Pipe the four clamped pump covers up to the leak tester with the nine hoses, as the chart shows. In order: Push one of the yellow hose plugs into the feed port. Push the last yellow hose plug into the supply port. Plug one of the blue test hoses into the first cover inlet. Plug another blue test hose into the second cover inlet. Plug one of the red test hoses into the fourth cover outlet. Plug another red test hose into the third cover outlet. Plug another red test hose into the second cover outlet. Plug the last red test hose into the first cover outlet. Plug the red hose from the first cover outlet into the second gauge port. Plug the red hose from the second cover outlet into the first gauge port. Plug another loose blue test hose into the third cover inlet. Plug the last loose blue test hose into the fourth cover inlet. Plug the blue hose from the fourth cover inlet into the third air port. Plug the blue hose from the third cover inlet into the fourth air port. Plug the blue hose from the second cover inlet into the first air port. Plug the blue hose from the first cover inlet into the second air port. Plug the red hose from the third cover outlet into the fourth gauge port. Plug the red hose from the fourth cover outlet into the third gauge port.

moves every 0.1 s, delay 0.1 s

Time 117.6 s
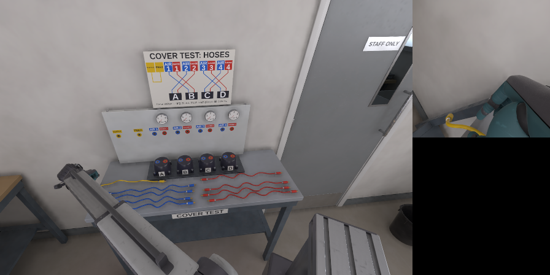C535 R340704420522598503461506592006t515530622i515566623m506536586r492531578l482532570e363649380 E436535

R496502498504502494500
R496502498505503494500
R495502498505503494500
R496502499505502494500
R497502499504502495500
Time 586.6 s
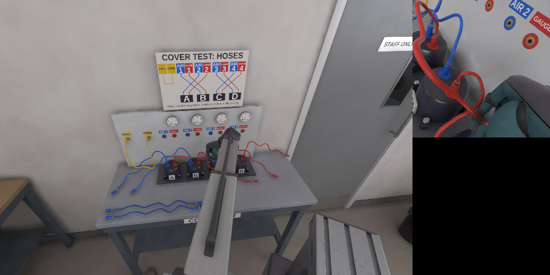C535 R505681460490599490432500573000t518545619i522555620m507537587r491532578l481532571e526631423 E436535

hold
hold
Ri501485492
Ri501485492
Ri499485492
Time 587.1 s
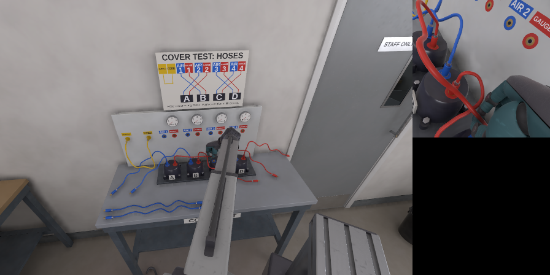C535 R505681460490599490432500573000t519545619i525553619m507537587r491532578l481532571e526631423 E436535

hold
hold
hold
hold
hold
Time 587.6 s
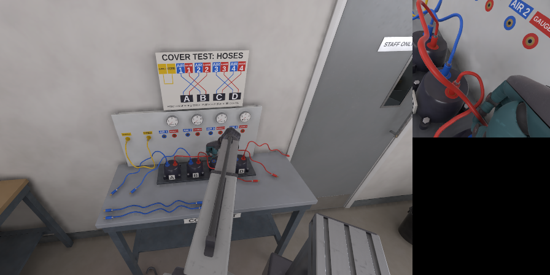C535 R505681460490599490432500573000t516544620i520553618m506537587r491532578l481532571e526631423 E436535

R498492499m500499500
R497485498
R497480497500501500500
R497478497
R497477497500502500500
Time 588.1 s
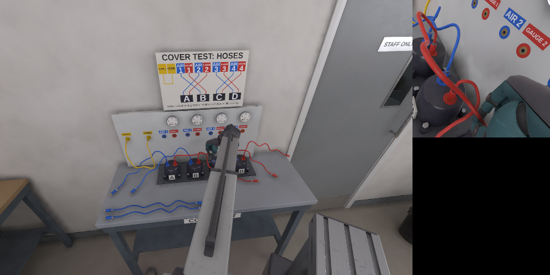C535 R505675460490599490433500574000t516544620i520553618m506537587r491532578l481532571e526626422 E436535

R497477497
R496477496500502500500
R495477496500502500500
R494473495500503500500
R493470494500505500500
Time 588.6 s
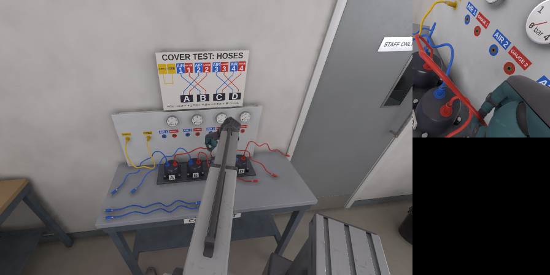C535 R503663458489599491435500576000t516544620i520553618m506537587r491532578l481532571e524616419 E436535

R492468493499506500500
R492468492499506499500
R492468492500506499500
R493468492500506500500
R493468493500505501500
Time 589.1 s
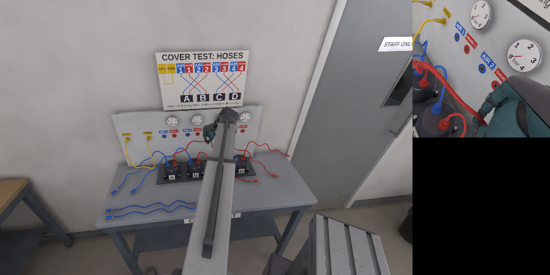C535 R500647454489599492444501583000t516544620i520553618m506537587r491532578l481532571e520602414 E436535

R492469493500505500500
R493473494501505500500
R494478495501504500500
R496488497
R498495499500501500500
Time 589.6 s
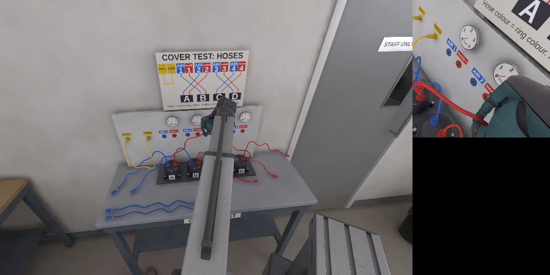C535 R497633451488599493451500587000t516544620i520553618m506537587r491532578l481532571e516590408 E436535

hold
R499500500
hold
hold
hold
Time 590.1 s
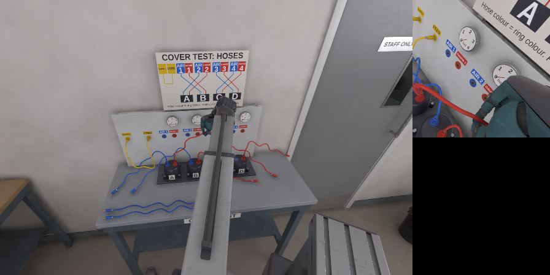C535 R497632451488599493452500587000t516544620i520553618m506537587r491532578l481532571e516589408 E436535

hold
hold
hold
hold
hold
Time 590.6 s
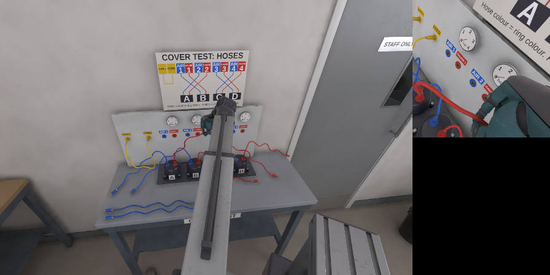C535 R497632451488599493452500587000t516544620i520553618m506537587r491532578l481532571e516589408 E436535

hold
hold
hold
hold
hold
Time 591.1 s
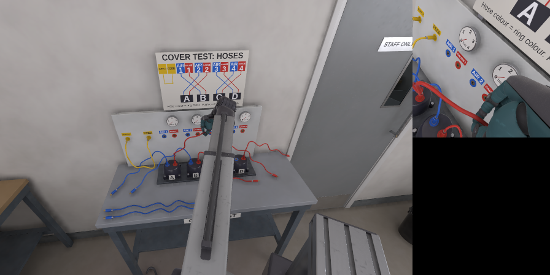C535 R497632451488599493452500587000t516544620i520553618m506537587r491532578l481532571e516589408 E436535

hold
hold
hold
hold
hold
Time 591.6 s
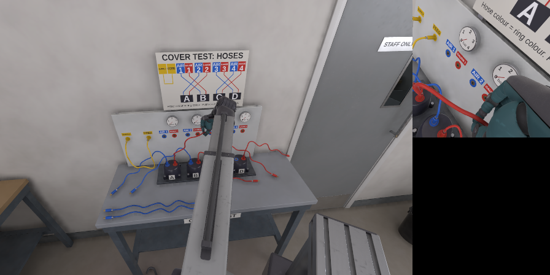C535 R497632451488599493452500587000t516544620i520553618m506537587r491532578l481532571e516589408 E436535

hold
hold
R495495491500501500500
R491490482500502500500
R491489474500503500500
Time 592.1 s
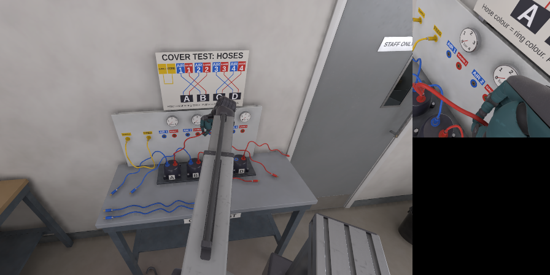C535 R497632450488599494452500588000t516544620i520553618m506537587r491532578l481532571e515589407 E436535

R493492471500504500500
R498498468499505500500
R503505466499505500500
R507509466500505500500
R509511468500505500500
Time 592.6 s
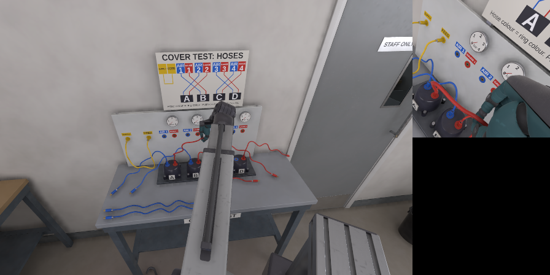C535 R495630435487599494459500591000t516544620i520553618m506537587r491532578l481532571e512588390 E436535

R513517476500505500500
R516523485500505500500
R518527493499505500500
R518529498499505500500
R519530500500505499500
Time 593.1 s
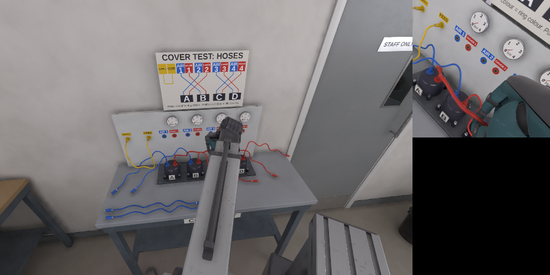C535 R504641424486599496469500595000t516544620i520553618m506537587r491532578l481532571e517597377 E436535

R519529500500504499500
R519529500500504499500
R518529500500504499500
R516530500500505499500
R512530501500505500500
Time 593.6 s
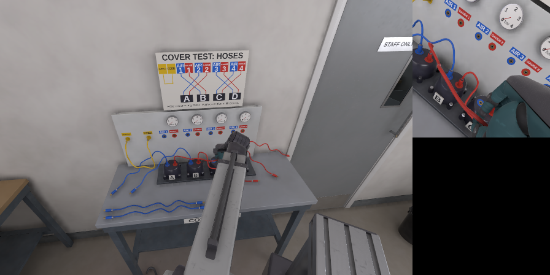C535 R514657424486599497476500597000t516544620i520553618m506537587r491532578l481532571e523610375 E436535

R505528502500504500500
R499526503500503499500
R494525504500503499500
R490524505500503499500
R488521505
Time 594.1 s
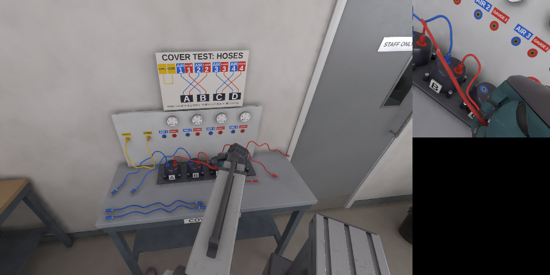C535 R515672425486599497483500599000t516544620i520553618m506537587r491532578l481532571e524622376 E436535

R487518505500502500500
R485517505
R484515505500501500500
R484515505
R483515505500501500500
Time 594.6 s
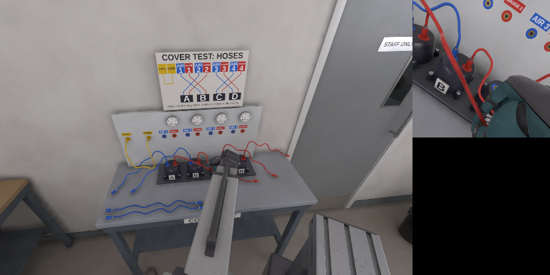C535 R508682428486599497486501599000t516544620i520553618m506537587r491532578l481532571e518630378 E436535

R484515506
R484515506501501500500
R485514505
R486512504500501500500
R491507502
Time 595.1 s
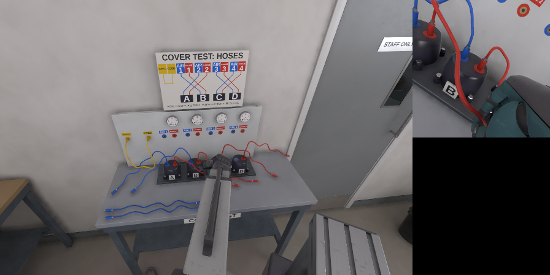C535 R501689431486599498487500599000t516544620i520553618m506537587r491532578l481532571e512637380 E436535

hold
R499500500
hold
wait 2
R499499500t499485503i496514505
R499498500
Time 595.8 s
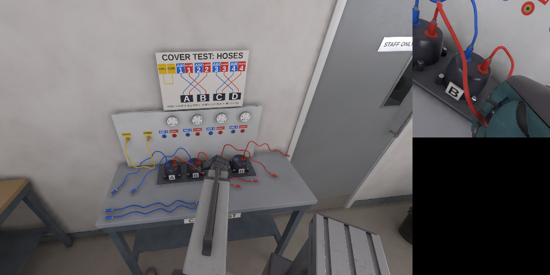C535 R499691431486599498488500599000t516544620i520553618m506537587r491532578l481532571e510638381 E436535

R499497500t499486502
R499496500i497505501
R499489501
R499481502501501500500
R500473504502502502500
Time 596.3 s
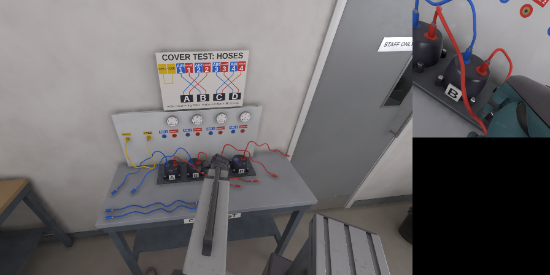C535 R499689431486599498488500599007t515529622i515566623m506536587r491532578l481532571e510636381 E436535

R502470507504504504500
R506470515509509509500
R509472522515513513500
R512473529518516517500
R513474534519518519500
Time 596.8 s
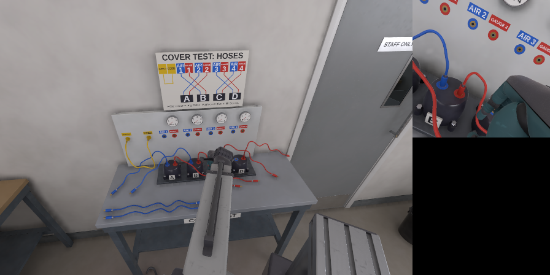C535 R502674438475596513501487599007t515529622i515566623m506536587r491532578l481532571e513629380 E436535

R514474535520520520500
R512474533520521520500
R511473528520522520500
R510474522518521519500
R506483512512514512500
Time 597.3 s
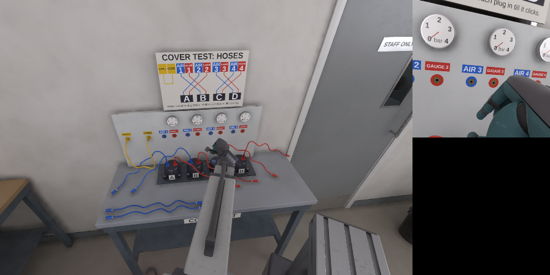C535 R508659457457571555543463582007t515529622i515566623m506536587r491532578l481532571e516633381 E436535

R501493505
hold
hold
hold
R500497501502502500500
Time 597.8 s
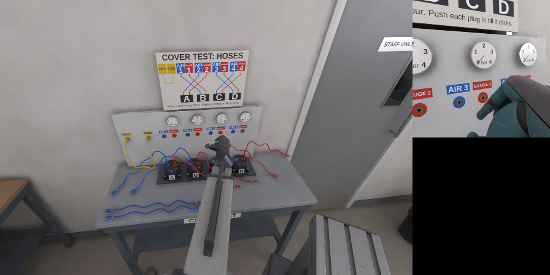C535 R510654460457561567557460572007t515529622i515566623m506536587r491532578l481532571e514634382 E436535

R503490504506507502500
R506482505511514503500
R510477504514519505500
R513476500515521506500
R512479496513520505500
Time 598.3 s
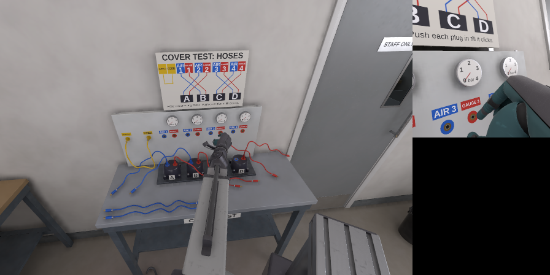C535 R515646463471546584572453551007t515529622i515566623m506536587r491532578l481532571e509635381 E436535

R510485494509516504500
R505492496505509502500
hold
R499500500501501500500
hold
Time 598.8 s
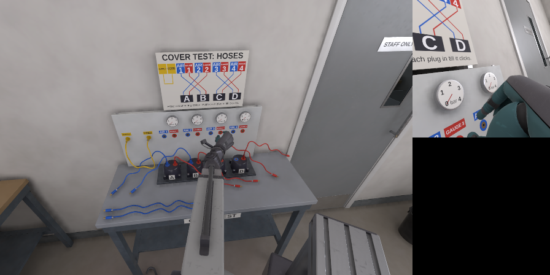C535 R519640461486535592582452531007t515529622i515566623m506536587r491532578l481532571e503635381 E436535

hold
R504508491503510510500
R510517481507520521500
R511523475507525525500
R511524474506526525500
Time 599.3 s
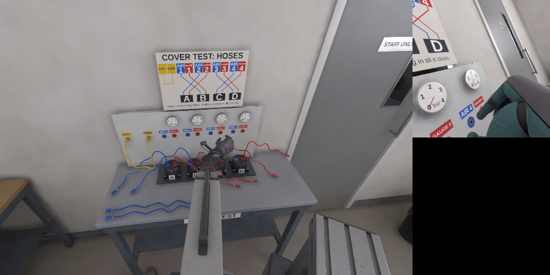C535 R523645456497527596594468512007t515529622i515566623m506536587r491532578l481532571e499638379 E436535

R512523471504528525500
R512522466503529524500
R509522463501528523500
R507522464499528522500
R504525473496527521500
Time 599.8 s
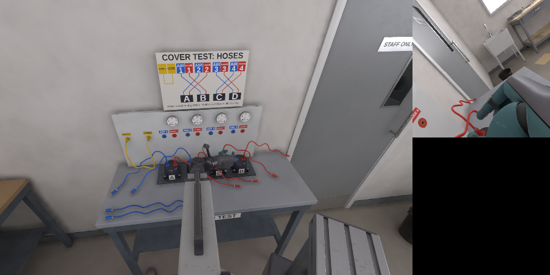C535 R530656439533527591593510463007t515529622i515566623m506536587r491532578l481532571e489640378 E436535

R501528483494527519500
R499531491493526518500
R498531496492526518500
R499530499490526517500
R499529501488525517500
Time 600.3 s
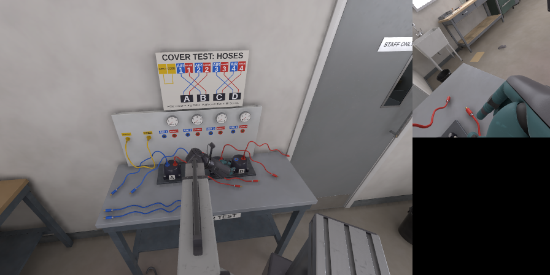C535 R532673430557551564558530424007t515529622i515566623m506536587r491532578l481532571e486638392 E436535

R499529501487525517500
R500528501486525516500
R500526502486523515500
R501524502486520514500
R501519501488516511500
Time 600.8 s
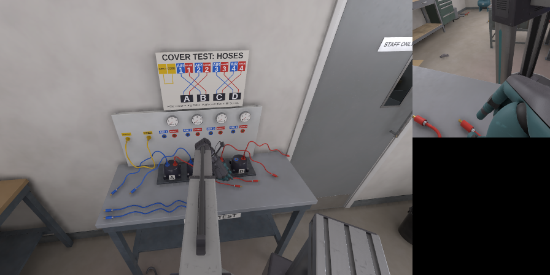C535 R532688429559578523513519403007t515529622i515566623m506536587r491532578l482532571e494642418 E436535

R501513501491511508500
R500507500495506504500
R499502500
hold
hold
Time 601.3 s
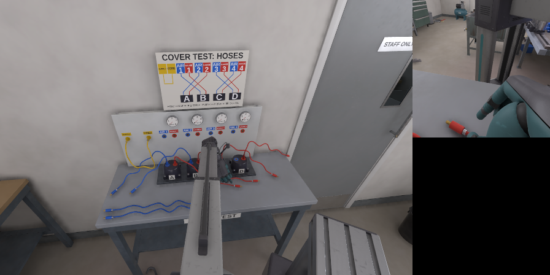C535 R532693429553585506498509400007t515529622i515566623m506536587r491532578l482532571e502646429 E436535

R503506500499500497500
R508512499497499494500
R511517499495499491500
R512518499495499490500
R510518499496499492500
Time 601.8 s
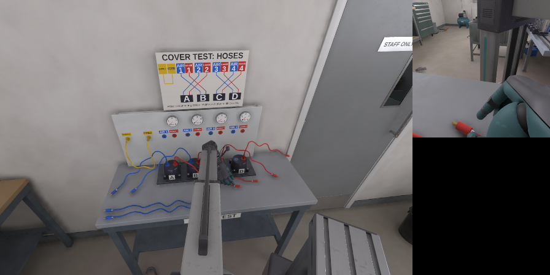C535 R536698428559581503499505400007t515529622i515566623m506536587r491532578l482532571e502653430 E436535

R508516498498499495500
R506514499499499498500
R504511499
R502506499
hold
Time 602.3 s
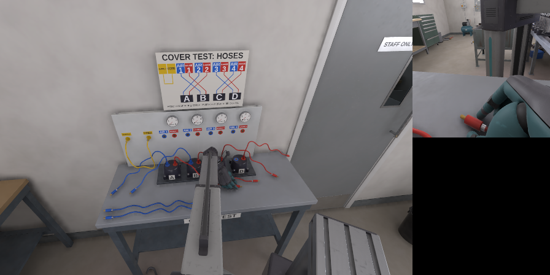C535 R540706428565576501501500400007t516529622i515566623m506536587r491532578l482532571e503663431 E436535

R500502500i500501500
Rt497499500
Rt497501501i500498500
R500501500500501499500t498504500i501495499
R500500500500501498500
Rt498505500
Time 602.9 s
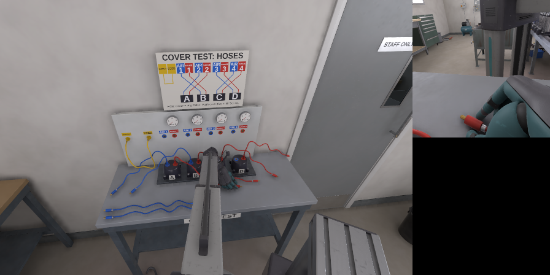C535 R541706428566575501501501400004t517531622i516563622m506536587r491532578l482532571e504664431 E436535

R499501500t498504500i500502500
Rt498504500i499504501
R499502500t498504500
Rt497504500
R499502499t497505500i500499500
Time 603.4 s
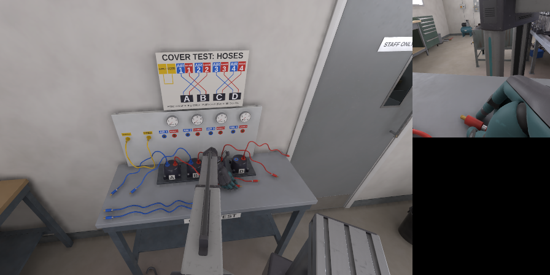C535 R541706428567574501500501400000t518535622i516564623m506536587r491532578l482532571e503664431 E436535

Rt497505500i500497500
Rt497505499i501496499
Rt497509496i501491498l501500500
Rt500528485i505471490m500499497r500499496l501500497
Rt504542470i509456476m500498496l502499496
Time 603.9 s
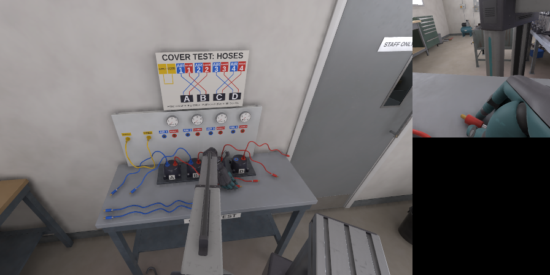C535 R541706428567574501500501400000t519538622i516562622m506536587r491532578l482532571e503664431 E436535

Rt506545466i511452470m500498496r500499496
Rt506545466i511452470m500498496r500499496l502500496
Rm500498496r500499496l502500496
Ri508462480m500499496r500499496l503498503
Rl502498503
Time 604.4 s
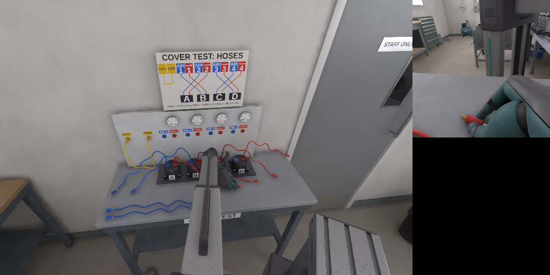C535 R541706428567574501500500400000t519541621i516562622m506533581r491530573l483531564e503664431 E436535

Rl502498504
Rt504543467l502500505
Rt503540469i508460479l502500506
Rt498534474
hold
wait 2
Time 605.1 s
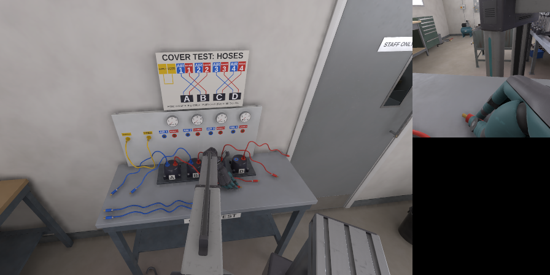C535 R541706428567574501500500400000t524547619i516563622m506533579r492530574l483527569e503664431 E436535

hold
R499501500t490493500i500501500m500503507r500501503l499505501
R498499500t488475503i500504500
R496496501501500501500t486471503i499504501m500503507l499505501
R493492501t487473502i499504500m500501503r499500501l500504501
R487484501503499502500t499494501i500501501l500502501
R481478501504499503500t504505500l501500501
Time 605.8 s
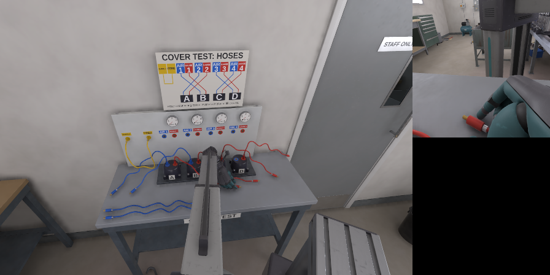C535 R539704428566575501501501400016t511522622i515567623m506536586r492531577l481533570e502662431 E436535

R480478501504499502500t505510500i500499500l501499500
R483482502503500502500t503507500
R490490501l501500500
hold
hold
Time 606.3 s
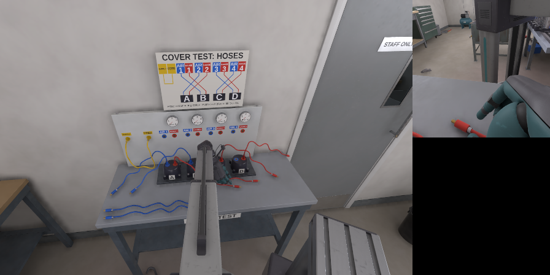C535 R531695429563577506501507400009t514528622i515566623m506536587r491531578l482532570e496652429 E436535

R499500500
R499500500
R504505499499500499500
R509511497497500499500
R512515497496500498500
R513517497496501498500
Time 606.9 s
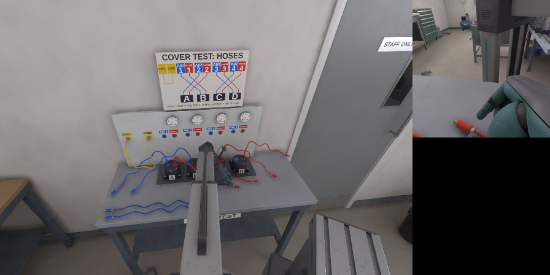C535 R533698428564577505501505400008t514528622i515566623m506536587r491531578l482532570e498655429 E436535

R510516497
R507512498499500499500
R504510499499500499500
R502509499
R501505499
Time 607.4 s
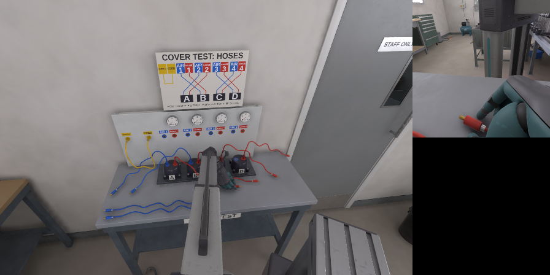C535 R539706427565576501501500400008t516529622i515566623m506536587r491531578l482532570e502663430 E436535

hold
R500503500t499509498i501493499m500499499r500500499l501500500
Rt500521493i503480495m500498496r501499496l501499497
Rt502531485i506468488l502499496
R500500501t503531484i506467485m500498496r500499496
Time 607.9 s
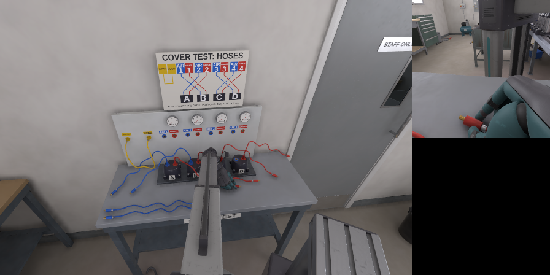C535 R539706427566576501500500400000t517536620i516560622m506535584r492531576l482532569e502664431 E436535

R499499501500500499500t503530484i506467484m500498496r500499496l502500496
Rm500498496r500499496l501499496
Rt502524489i505473489m500499496r500499496
R499500500t501517494i503482494m500499496r500499496l501499496
R499501500t501515495i502485495m500499496r500499496l501500496
